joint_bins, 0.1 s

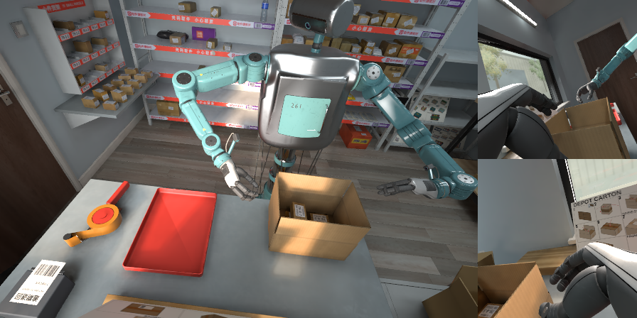R joints 72 68 -98 103 4 4 138, 500 -205 229, 10 85 -51, 100 -8 5, 29, tips 15 25 124, 21 69 125, 4 69 125. L joints 43 45 -33 65 134 -81 -64, 474 243 250, -17 -72 -67, -42 67 -61, 96, tips 15 12 123, 21 -106 124, 4 -106 126. Torso joints 461. Base. Camera 1002 -263 797, -75 -1 -66, -7 100 6

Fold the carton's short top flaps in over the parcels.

133 122 121 121 128 130 129 79 128 128 128 128 128 128 128 128 128 133 124 129 122 124 121 115 255 128 128 128 128 128 128 128 128 128 128 128 128 128
